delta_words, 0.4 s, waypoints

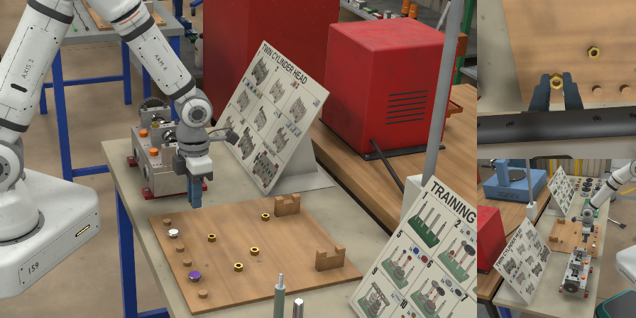R -80 799 1348, 0 100 0, 39 0 -92, 16. Base. Camera 871, 1 46 89, 100 -2 0

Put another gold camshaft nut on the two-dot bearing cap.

R left 11 up 54 away 53 ccw 44 close 16 B500500500
